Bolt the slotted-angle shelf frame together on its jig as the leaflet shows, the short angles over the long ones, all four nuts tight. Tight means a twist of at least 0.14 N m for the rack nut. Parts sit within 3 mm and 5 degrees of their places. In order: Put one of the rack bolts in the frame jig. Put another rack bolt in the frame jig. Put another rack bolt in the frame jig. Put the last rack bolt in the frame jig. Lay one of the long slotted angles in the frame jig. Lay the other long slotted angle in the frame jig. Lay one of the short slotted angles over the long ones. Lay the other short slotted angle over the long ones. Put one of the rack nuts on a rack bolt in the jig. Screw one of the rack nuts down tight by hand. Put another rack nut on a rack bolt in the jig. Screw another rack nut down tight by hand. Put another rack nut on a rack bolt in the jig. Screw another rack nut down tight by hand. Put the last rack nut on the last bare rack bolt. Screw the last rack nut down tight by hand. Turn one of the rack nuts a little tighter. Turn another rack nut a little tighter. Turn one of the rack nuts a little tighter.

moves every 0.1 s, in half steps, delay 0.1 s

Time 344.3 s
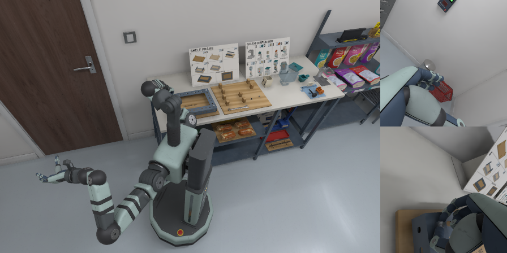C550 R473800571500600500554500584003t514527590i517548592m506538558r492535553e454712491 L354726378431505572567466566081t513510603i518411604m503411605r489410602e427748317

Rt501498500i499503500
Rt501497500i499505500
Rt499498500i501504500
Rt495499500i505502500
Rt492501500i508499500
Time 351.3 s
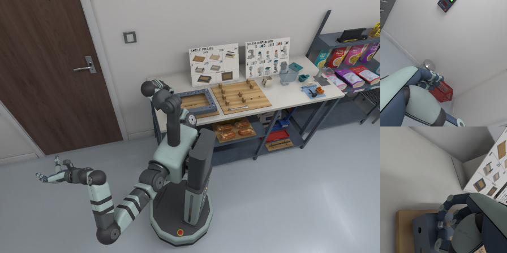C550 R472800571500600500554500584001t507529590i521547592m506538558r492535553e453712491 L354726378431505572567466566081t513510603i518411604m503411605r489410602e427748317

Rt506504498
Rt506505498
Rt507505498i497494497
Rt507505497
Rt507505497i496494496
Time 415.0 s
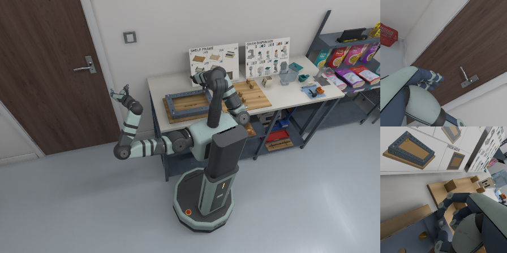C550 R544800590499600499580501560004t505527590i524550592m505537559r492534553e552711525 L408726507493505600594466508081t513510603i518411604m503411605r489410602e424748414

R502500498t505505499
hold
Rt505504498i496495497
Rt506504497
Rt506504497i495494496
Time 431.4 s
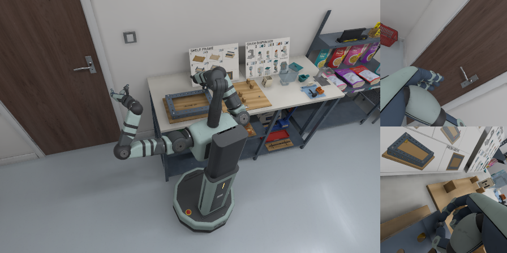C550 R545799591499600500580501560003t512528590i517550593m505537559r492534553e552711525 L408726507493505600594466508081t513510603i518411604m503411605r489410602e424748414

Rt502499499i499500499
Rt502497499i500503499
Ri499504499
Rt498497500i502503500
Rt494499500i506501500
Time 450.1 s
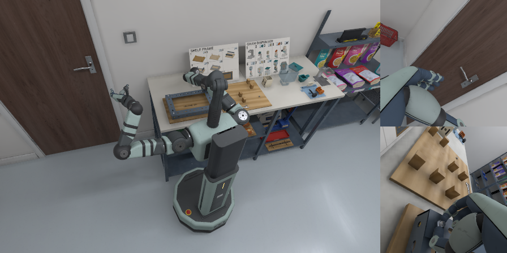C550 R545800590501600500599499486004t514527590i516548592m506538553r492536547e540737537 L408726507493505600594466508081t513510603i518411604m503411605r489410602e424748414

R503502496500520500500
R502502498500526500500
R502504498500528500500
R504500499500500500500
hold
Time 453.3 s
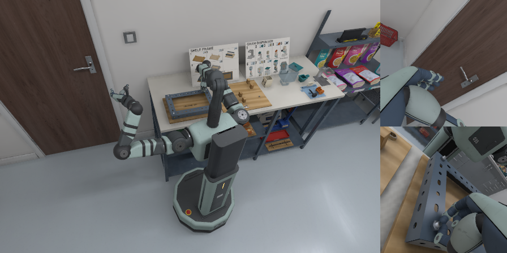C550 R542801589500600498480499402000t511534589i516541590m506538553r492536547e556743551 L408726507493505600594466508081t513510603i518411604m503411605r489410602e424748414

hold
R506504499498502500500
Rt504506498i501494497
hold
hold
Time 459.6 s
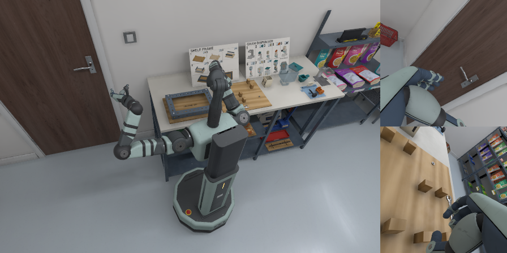C550 R582788590501600500595499469015t514520590i514559591m506536562r492534555e549714527 L408726507493505600594466508081t513510603i518411604m503411605r489410602e424748414

R557500501502442502500e518472479
R559500500500442500500e537464484
R559500500500440500500e543464487
R559500502500440500500
R559500502500440500500
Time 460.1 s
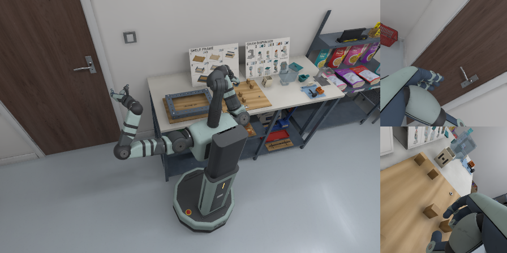C550 R597788590500600500597500523015t514520590i514559591m506536562r492534555e555706521 L408726507493505600594466508081t513510603i518411604m503411605r489410602e424748414

R559500502502440500500
R557500501502442502500e549480498
R559500500500440502500e558482504
R559500500500440500500e574480504
R559500502500442500500
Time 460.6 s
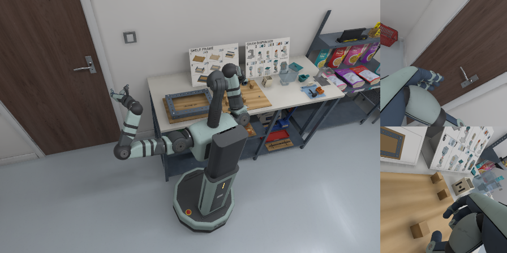C550 R614788590500600500566500575015t514520590i514559591m506536562r492534555e572699520 L408726507493505600594466508081t513510603i518411604m503411605r489410602e424748414

R559502502500440500500e588490509
R559500502500440500500e581502515
R559500500500440500500e575510523
R559500500500440500500e576520529
R557500499500440502500e580528530
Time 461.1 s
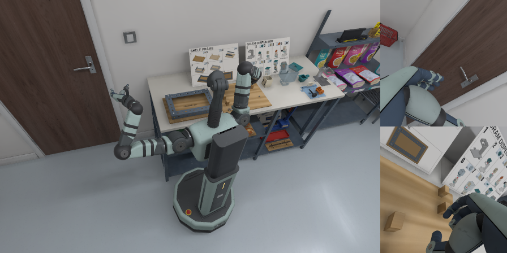C550 R627788591500600500523500597015t514520590i514559591m506536562r492534555e590699523 L408726507493505600594466508081t513510603i518411604m503411605r489410602e424748414

R557500499500440502500e587534525
R557500499502440500500e589540523
R557500501502440500500e594550522
R557500501500442502500e600556511
R553500501500444502500
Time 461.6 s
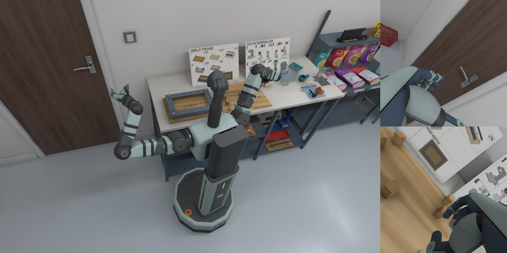C550 R643788591500600500468500595015t514520590i514559591m506536562r492534555e613708529 L408726507493505600594466508081t513510603i518411604m503411605r489410602e424748414

R549504500500450500500
R539528498500460500500
R527550498500472500500
R512558498500486500500
R504550499
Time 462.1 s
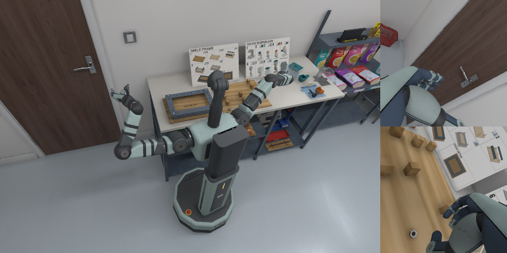C550 R654796591499600499431500572015t514520590i514559591m506536562r492534555e636728530 L408726507493505600594466508081t513510603i518411604m503411605r489410602e424748414

R498526498
R498508498
hold
hold
hold
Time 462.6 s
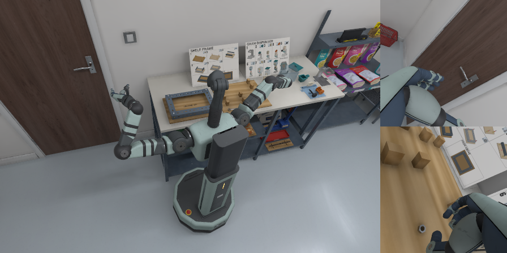C550 R655801592499600499431500572015t514520590i514559591m506536562r492534555e636730531 L408726507493505600594466508081t513510603i518411604m503411605r489410602e424748414

hold
R496498497
hold
R496498497
R498498498
hold
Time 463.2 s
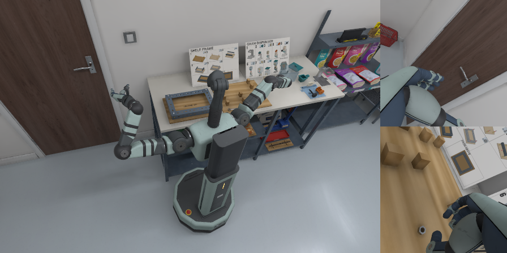C550 R654801592500600499431500572015t514520590i514559591m506536562r492534555e636729531 L408726507493505600594466508081t513510603i518411604m503411605r489410602e424748414

hold
R500514498502498500500
R500530498502496502500t501504499i501497499r500500499
R500538498502496502500t500501500i500499500r499500500
R500540498502496500500t500503499i500497499r500500499
R500538498502498500500t501506498i501494498m500500498r500500498
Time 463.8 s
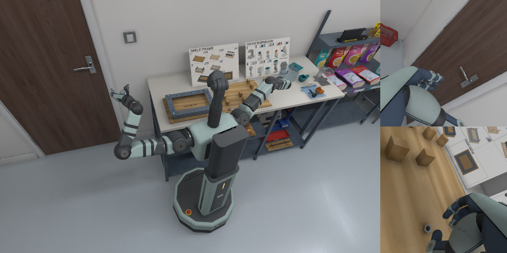C550 R654808592498600500429499571013t514522590i514558591m506536562r491534555e637734533 L408726507493505600594466508081t513510603i518411604m503411605r489410602e424748414

R498532498t500499500i500499500m499500500r500500501
R498516498t500498501i500501501r500500501
hold
R500498498
hold
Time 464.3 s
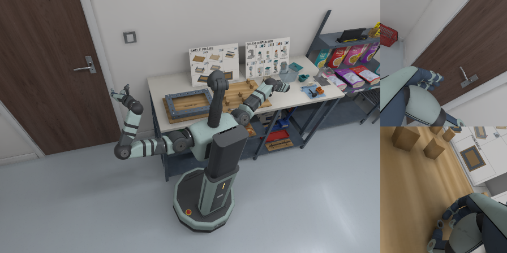C550 R654814592498600501429498570012t514521590i515557591m505536562r492534555e638736533 L408726507493505600594466508081t513510603i518411604m503411605r489410602e424748414

R500494498
R498476498
R498454498498500498500
R498444498
R498446498498500498500
R500466498
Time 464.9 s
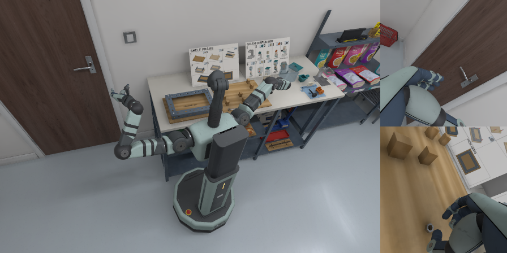C550 R654806592499600500429499570013t514521590i515557591m505536562r492534555e637732532 L408726507493505600594466508081t513510603i518411604m503411605r489410602e424748414

hold
hold
hold
R500512498502504500500
R498528498502508502500
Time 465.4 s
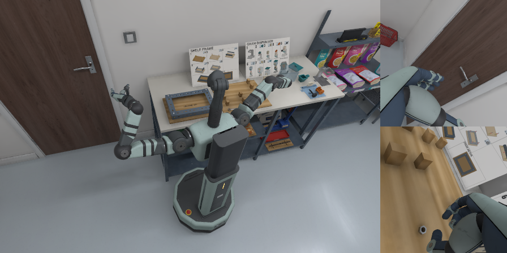C550 R654802592500600500429500570013t514521590i515557591m505536562r492534555e636730532 L408726507493505600594466508081t513510603i518411604m503411605r489410602e424748414

R498536498502508502500
R500540498
R502536498500502500500
R500532498500502500500
R500518498
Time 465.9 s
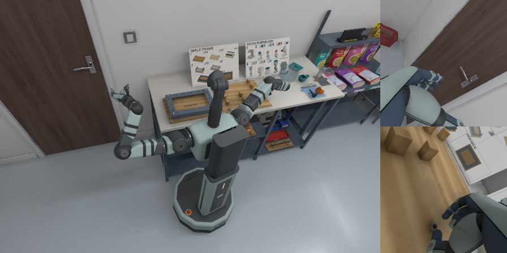C550 R654811592499600500432499574013t514521590i515557591m505536562r492534555e636733533 L408726507493505600594466508081t513510603i518411604m503411605r489410602e424748414

hold
hold
R498500498502496500500
R498502498502494500500
hold
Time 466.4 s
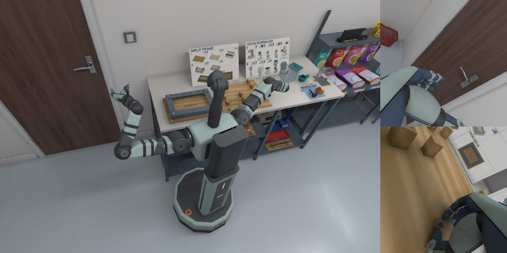C550 R654814592499600501431498572013t514521590i515557591m505536562r492534555e637735534 L408726507493505600594466508081t513510603i518411604m503411605r489410602e424748414

Ri499501500
hold
Ri499501501
Rt501502500i500499501
Rt501505500i501496500
R500502498i501495500
hold
Ri500496500
Ri500496501
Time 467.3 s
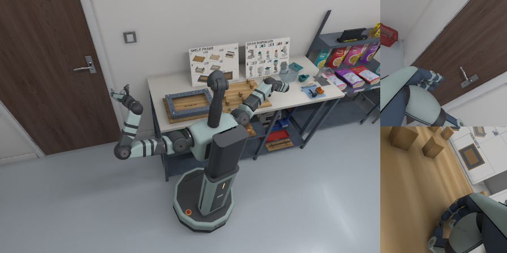C550 R653814592498600501431498572007t515525590i515553591m505536562r492534555e637735534 L408726507493505600594466508081t513510603i518411604m503411605r489410602e424748414

Rt500502501i500496501
Ri500496501
Rt500499500i500499500
Rt500502498i500498498r500500499
Rt500504497i501496497m501500498r500500497
Rt500506497i501495497m501500497
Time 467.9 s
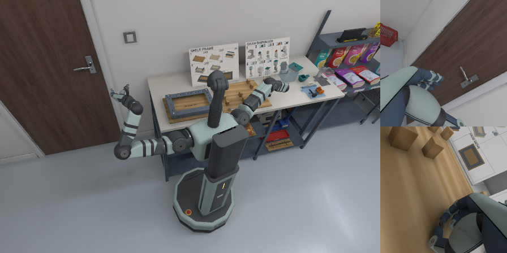C550 R653814592498600501431498572004t515526590i515549591m505536562r492534555e637735534 L408726507493505600594466508081t513510603i518411604m503411605r489410602e424748414

R500498498i501494498
R500480498m500500497r500500498
R500456498m500500497r500500498
R500428498t501506498r500500498
R496410497500498500500m500500497r500500498
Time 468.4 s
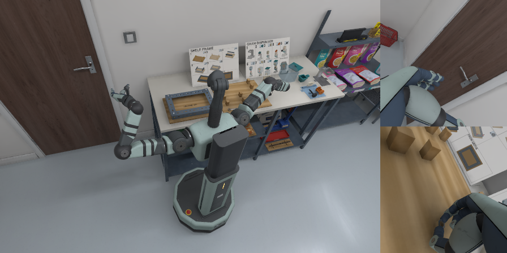C550 R654808592498600501431498572003t514527590i515549591m506536557r492534551e636731532 L408726507493505600594466508081t513510603i518411604m503411605r489410602e424748414

R485408495500492500500
R469418493500486500500m500500497r500501498
R441444488500474500500
R415470486500464500500e463462504
R397490483500456500500m500501499r500501498e456464509
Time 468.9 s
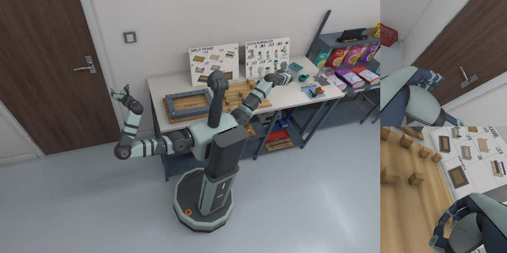C550 R647789590499600501423498564003t515527590i515549591m506536554r492535549e632723529 L408726507493505600594466508081t513510603i518411604m503411605r489410602e424748414

R390496480500450500500e454466509
R386498479500448500500e447472513
R386498479498450500500e447476513
R386498481498450500500e447478512
R388498481500450500500e447482513
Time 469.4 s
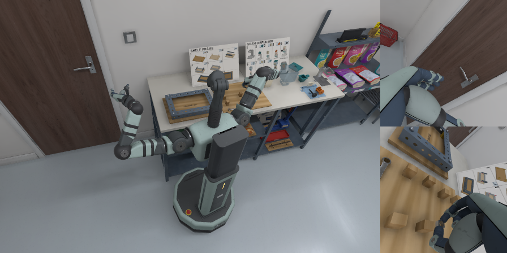C550 R617788586499600500403499524003t515527590i515549591m506537553r492536547e618714532 L408726507493505600594466508081t513510603i518411604m503411605r489410602e424748414

R388498479500450502500e447486512
R388498479500450502500e447490513
R388498481500450500500e443494515
R388500481500450500500e449498514
R388498479502450500500e449502514
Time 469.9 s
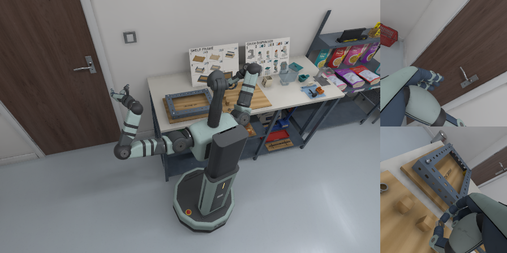C550 R587788581500600500402500478003t515527590i515549591m506537553r492536547e603710535 L408726507493505600594466508081t513510603i518411604m503411605r489410602e424748414

R390498480502450500500
R393498482500452500500
R403500484500458502500
R425500486500466502500e475514516
R449498489500476500500e488510512
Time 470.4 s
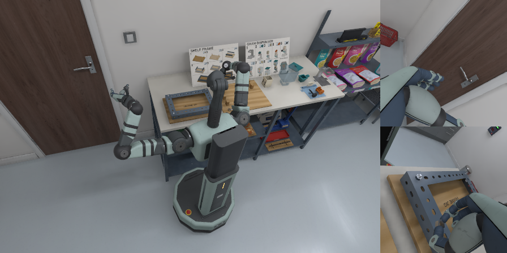C550 R557788577500600500422500437003t515527590i515549591m506537553r492536547e589712540 L408726507493505600594466508081t513510603i518411604m503411605r489410602e424748414

R475498494500488502500
hold
hold
R502498498
B500500501
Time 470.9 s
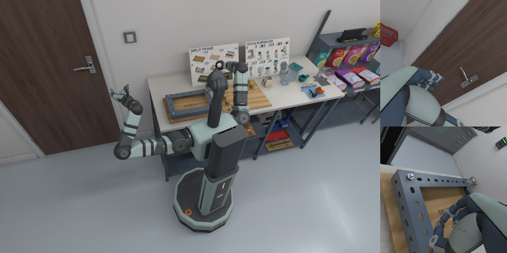C550 R550788575500600500430500429003t515527590i515549591m506537553r492536547e587713541 L408726507493505600594466508081t513510603i518411604m503411605r489410602e424748414

B498500506
B496501517
B493501530
R501498496 B489501542
B486501552
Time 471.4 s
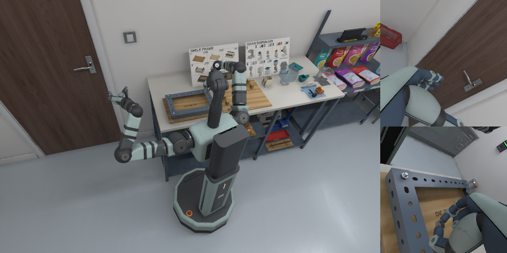C550 R544788574499600500433499426003t515527590i515549591m506537553r492536547e583713541 L406726499488505599593466513081t513510603i518411604m503411605r489410602e426748406

B485502561
B483502568
B482502573
B481501576
B480501579
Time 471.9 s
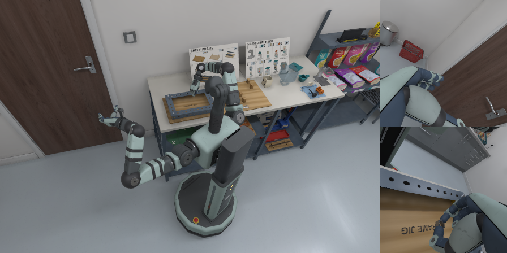C550 R515788560500600500454500411003t515527590i515549591m506537553r492536547e559713538 L401726452463505593587466536081t513510603i518411604m503411605r489410602e448748364

B480501577
R506498499502500501500 B482502572
B483502568
B485501561
R501500501 B487501551
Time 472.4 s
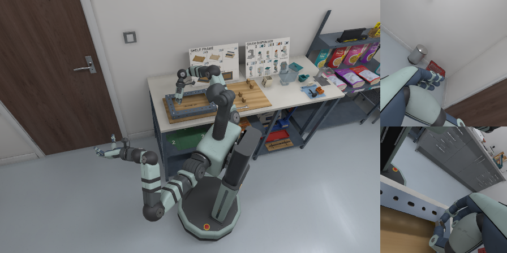C550 R492788540499600500478500402003t515527590i515549591m506537553r492536547e542713531 L409726406441505581575466557081t513510603i518411604m503411605r489410602e472748336

B490501541
B493501529
B496501517
hold
R501500502
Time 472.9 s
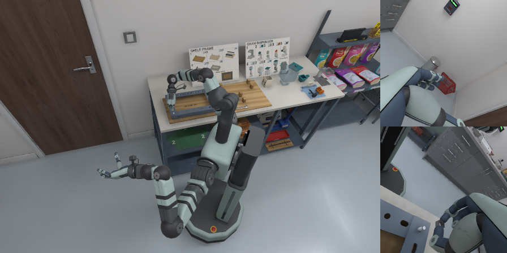C550 R482788527499600500492500400003t515527590i515549591m506537553r492536547e532713525 L417726383431505572567466566081t513510603i518411604m503411605r489410602e490748322

hold
hold
hold
hold
hold
